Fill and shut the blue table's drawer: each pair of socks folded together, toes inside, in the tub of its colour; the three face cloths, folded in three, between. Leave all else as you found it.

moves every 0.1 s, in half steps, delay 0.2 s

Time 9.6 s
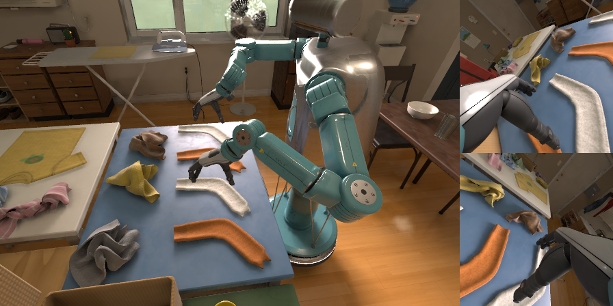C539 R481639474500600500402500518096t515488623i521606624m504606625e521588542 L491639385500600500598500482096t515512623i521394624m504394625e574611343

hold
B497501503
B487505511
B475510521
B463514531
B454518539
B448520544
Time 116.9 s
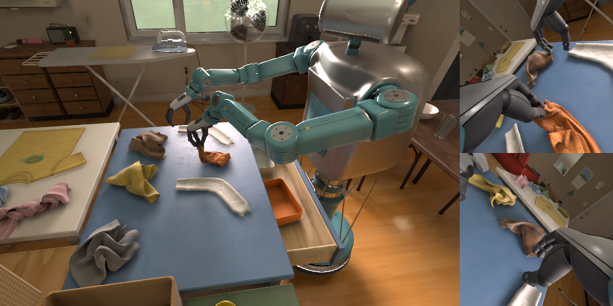C539 R446650486492600497406491467045t515517624i521577625m504577625e530615540 L474651448502600500599498488000t514462625i522451625m505450626e540605387

L542504493500518500500
L541506491498518499500
L539506490499516497500e510500465
L534508490501514498500
L530512490500512500500
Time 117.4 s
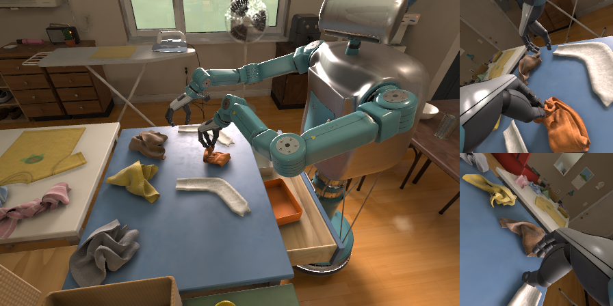C539 R446650486492600497406491467045t515517624i521577625m504577625e530615540 L485652446502600499596498472000t514462625i522451625m505450626e543607377

L531516489500510500500
L528518490500510500500
L523518490501508498500
L520518493501506498500
L516518493500504500500
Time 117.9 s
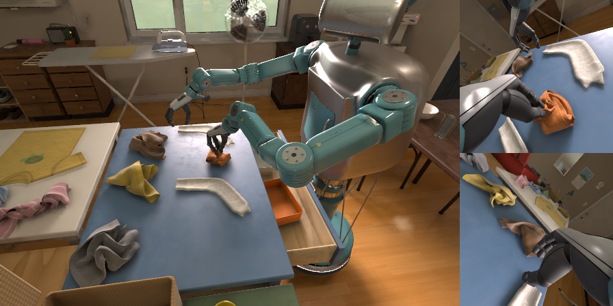C539 R446650485492600497406491467045t515517624i521577625m504577625e530615540 L493656443502600499593498462000t514462625i522451625m505450626e546609369

L511518494
L509518495
L505514498
L503508499
hold
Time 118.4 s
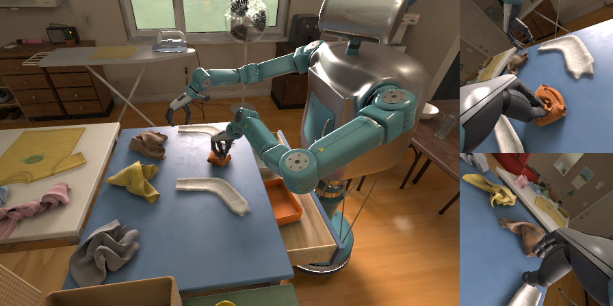C539 R446650486492600497406491467045t515517624i521577625m504577625e530615540 L496660442502600499592497460000t514462625i522451625m505450626e549612366

hold
hold
Lt506462480i496523488m500512493
L503500499t503479491i498508495m499502497
Lt502501498i499489501m500490499
Lt502509500i500488500m501486500
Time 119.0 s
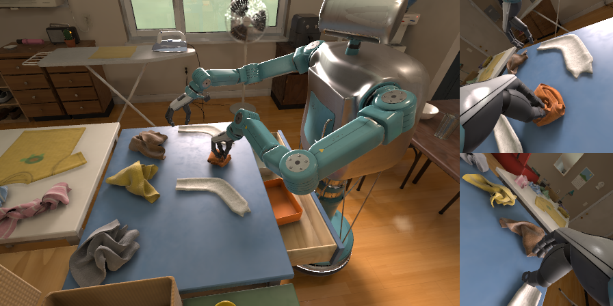C539 R446650486492600497406491467045t515517624i521577625m504577625e530615540 L497661442502600499592497460000t514461625i522451625m503450625e549612366

Lt502513500i500486499m501487500
Lt500510501m501493501
Lt500503500i500496500m500498500
Lm500501500
hold
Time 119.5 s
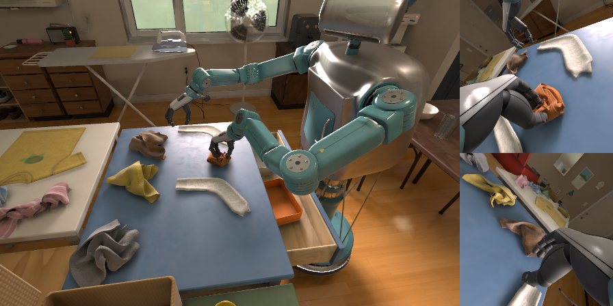C539 R446650486492600497406491467045t515517624i521577625m504577625e530615540 L497661442502600499592497460021t515471624i521435624m504435625e549612365

L503500499
L505500498
L508502497
L508502497
hold
hold
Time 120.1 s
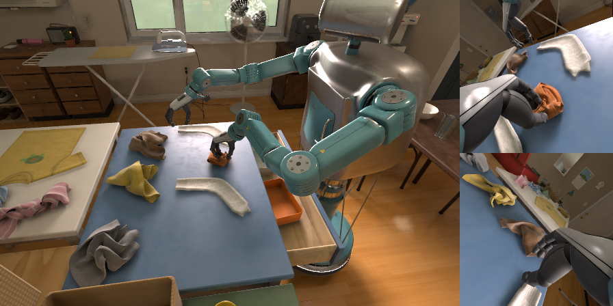C539 R446650486492600497406491467045t515517624i521577625m504577625e530615540 L498661441502600499592497460020t515471624i521435625m504436625e550613365

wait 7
L503500499
L508498497
L513496494
L516494493
L516492492
L518490492
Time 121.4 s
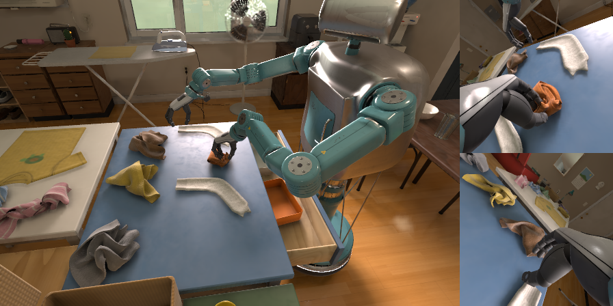C539 R446650486492600497406491467045t515517624i521577625m504577625e530615540 L500661440502600499592497460020t515471624i521435625m504436625e550613363

L517482494
L516476493
L519472490e502480484
L523472486
L528472479
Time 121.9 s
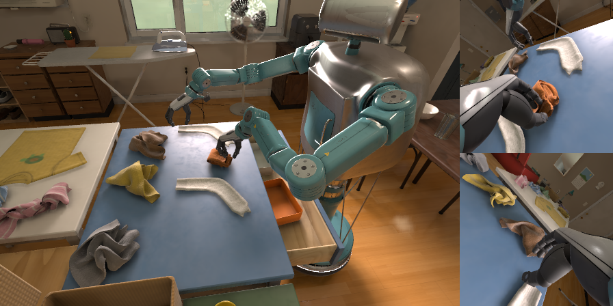C539 R446650486492600497406491467045t515517624i521577625m504577625e530615540 L504657438502600499592498460020t515471624i521435625m504436625e552612360

L530474473
L527480476
L518488483
L507494492
hold
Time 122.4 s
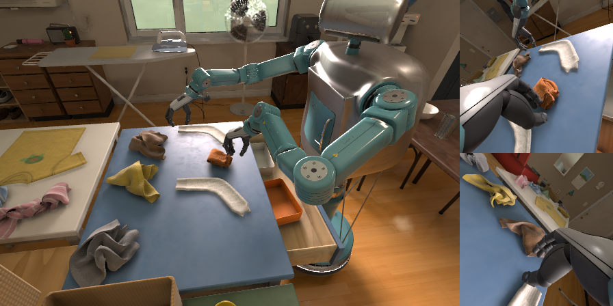C539 R446650485492600497406491467045t515517624i521577625m504577625e530615540 L511650433502600499592498460020t515471624i521435625m504436625e555608353

L500500500
hold
L500500500500502500500t500504500i500497500m500496500
L497500501500506500500t500509500i500491500m500490500
L495500502500510500500t500514500i500486500m500486500
L491500505500518500500t500517500i500483500m500484500
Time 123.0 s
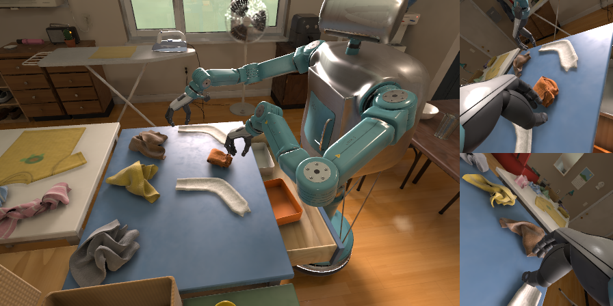C539 R446650486492600497406491467045t515517624i521577625m504577625e530615540 L512649432502600499592497460022t515472624i521435625m504435625e555607352

L488500508502526501500t500518500i500483500m500483500
L487500510502530501500t500518500i500483500m500483500
L485500509500530500500t500517500i500483500m500482500
L487500510500530500500t500515499i500486500m500486500
L487500510502530501500
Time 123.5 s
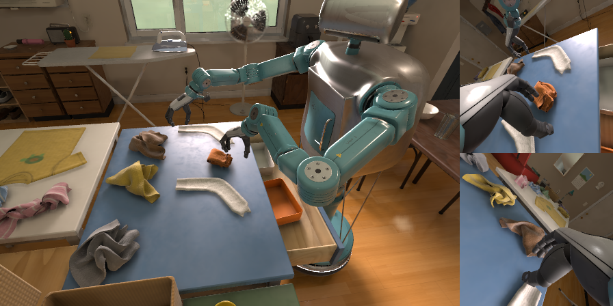C539 R446650486492600497406491467045t515517624i521577625m504577625e530615540 L510649433502600499583498444071t515496625i521410625m504410625e555606352

L488500508502530501500
L488500508501530503500
L487500510501530503500
L487500510500530500500
L487500510500530500500e487490512
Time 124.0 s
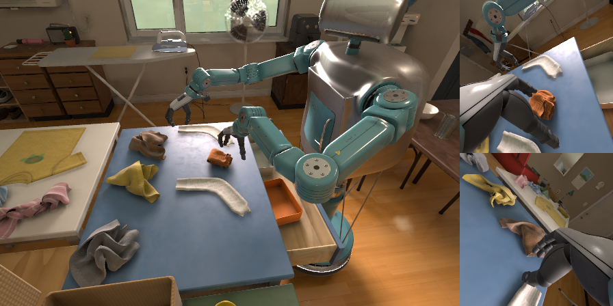C539 R446650485492600497406491467045t515517624i521577625m504577625e530615540 L507649436501600499564499423096t515511623i521398625m504396625e554605353

L488500508502530501500e488492513
L488500508502530501500
L488500508500530500500
L488502508500530500500
L487502510500530500500
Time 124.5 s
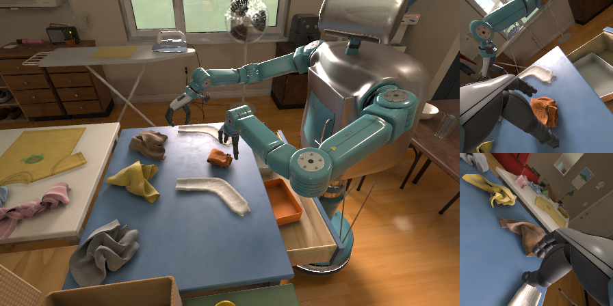C539 R446650486492600497406491467045t515517624i521577625m504577625e530615540 L503649438500600500540500408096t515511623i521398625m504396625e551603356

L488504508500530500500
L490504509500530500500
L489504511499530502500
L487506510499530502500
L488506508500530500500
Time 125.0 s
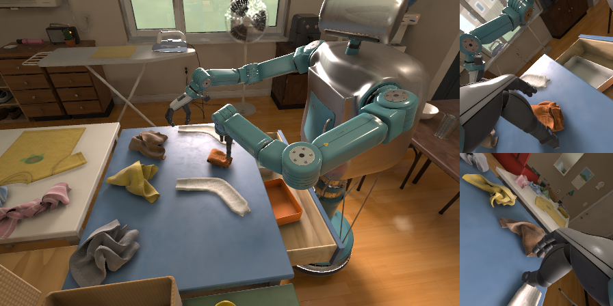C539 R446650486492600497406491467045t515517624i521577625m504577625e530615540 L500650441501600500513500401096t515511623i521398625m504396625e547604363

L488506508500530500500
L490508509500530500500
L490508509500530500500
L488510508499530502500
L488508508499528502500
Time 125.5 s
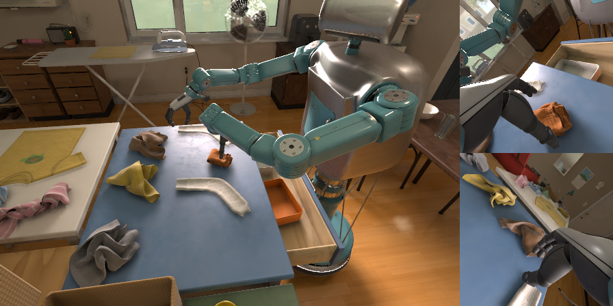C539 R446650485492600497406491467045t515517624i521577625m504577625e530615540 L497651443501600500485500401096t515511623i521398625m504396625e543605374

L493506508500522500500
L496504505500514500500
hold
hold
hold
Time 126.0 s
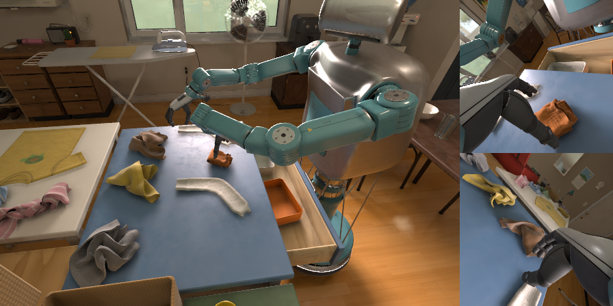C539 R446650486492600497406491467045t515517624i521577625m504577625e530615540 L495653445500600500464500407096t515511623i521398625m504396625e541604384

L498506499
L497512501
L496522500
L496530498
L496530498
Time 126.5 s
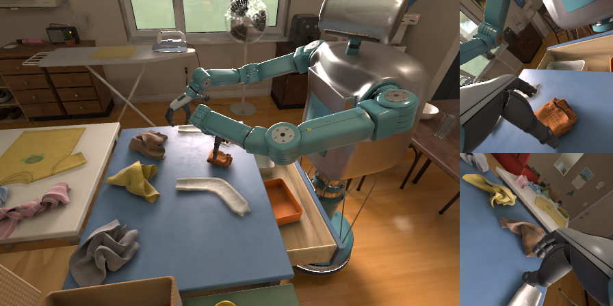C539 R446650486492600497406491467045t515517624i521577625m504577625e530615540 L494655445500600500463500407096t515511623i521398625m504396625e541604385

L498528499
L500526500
L500526500
L500522500
L500520500
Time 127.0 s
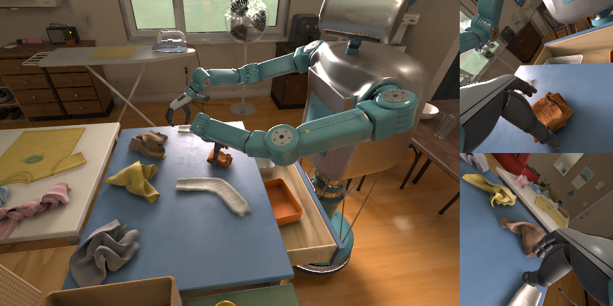C539 R446650486492600497406491467045t515517624i521577625m504577625e530615540 L494663445500600500463500407096t515511623i521398625m504396625e541607387

L499514502
L499508502
hold
hold
hold
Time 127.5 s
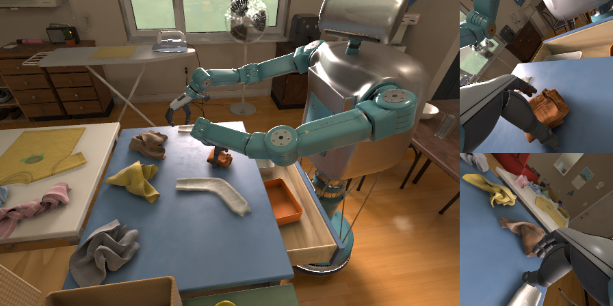C539 R446650486492600497406491467045t515517624i521577625m504577625e530615540 L494667445500600500463500407096t515511623i521398625m504396625e542609389

Lt500492501i500504500m500506500
Lt500486501i500509500m500511500
Lt500487500i500508499m500512500
Lt500489500i500506499m500512500
Lt500489500i500507499m500512500
Lt500486500i500511500m500512500
Li500511500m500511500
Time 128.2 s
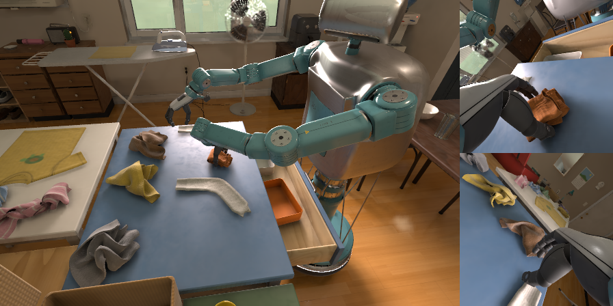C539 R446650486492600497406491467045t515517624i521577625m504577625e530615540 L494667445500600500463500407072t515496624i521408626m504410625e542609389

Lt500497500i500510500m500505500
Lt500498500i500505500m500504500
Lt500501500i500501500m500501500
Lt501486498i500508499m500506499
Lt502473494i500517497m500510498
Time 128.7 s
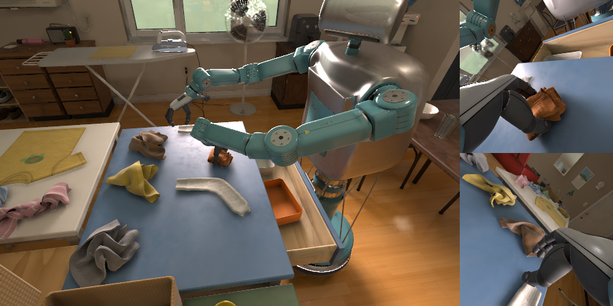C539 R446650486492600497406491467045t515517624i521577625m504577625e530615540 L494667445500600500463500407046t515484625i521423626m504423625e542609389

Lt502473493i500518496m500511497
Lt500487497i500510498m500508499
Lt499500501i500502500
Lt499505502i500499501m500502501
Lt499505502m500502501
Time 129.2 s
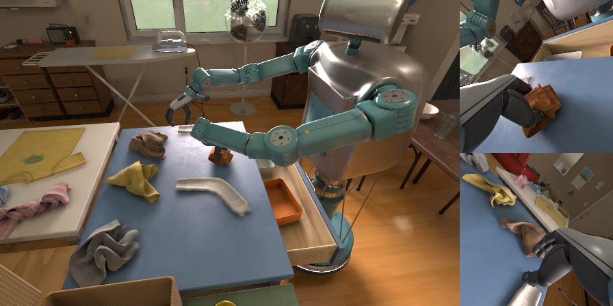C539 R446650486492600497406491467045t515517624i521577625m504577625e530615540 L494667445500600500463500407009t517460620i521438623m504435623e542609389

Lt499505502i500499501
hold
Lt500503501
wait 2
L500498500t500501501i500499501e497492497
L500494500t500501501
L501486498
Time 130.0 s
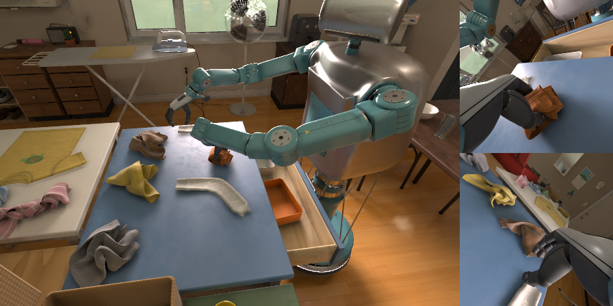C539 R446650486492600497406491467045t515517624i521577625m504577625e530615540 L494667445500600500463500407017t516469624i521437625m504437625e542609389

L500480500i500501500m500501501
L500478500
L500478500
L500478500t500499500i500501500m500502500
L500478500
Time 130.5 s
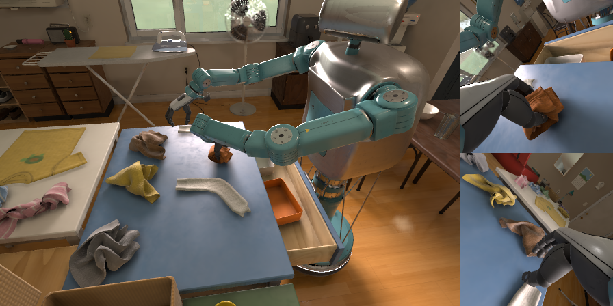C539 R446650486492600497406491467045t515517624i521577625m504577625e530615540 L494662445500600500463500407018t515470625i521436625m504438626e541607387

L500484500
L500490500t500499500i500501500
L500494500
Lt500498500m500501500
Li500501500
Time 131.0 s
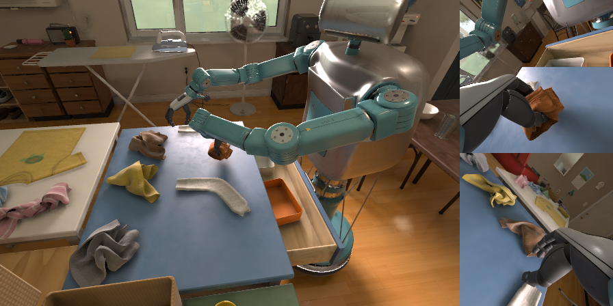C539 R446650486492600497406491467045t515517624i521577625m504577625e530615540 L494658445500600500464500407016t516470625i521437625m504439626e541605386

hold
Li500501500m500502500
Li500501500 B499500500
Lt499498500 B492495500
B481485501
Lt500498499i500501499m500501499 B470477501
Lt500498499i500502500m500502499 B465474501
